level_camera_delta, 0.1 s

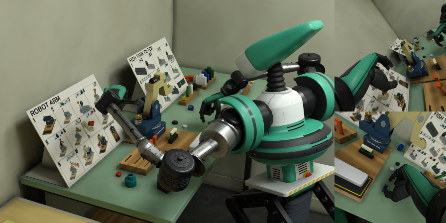R 195 854 1801, -8 98 -19, -92 0 38, 17, tips 15 24 124, 15 70 125, 6 44 75, -10 40 66, -21 39 60. L -154 677 1540, 4 82 58, -5 58 -82, 43, tips 15 -18 124, 24 -76 125, 6 -76 125, -10 -40 66, -21 -39 60. Base. Camera 910, 1 41 91, 100 -2 0

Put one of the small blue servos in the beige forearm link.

R500505500500500500501t500499500i500500500m500500500r499500500l500499500 L500500500500500500501t500500500i500501500m500501500l500500499 B500500500
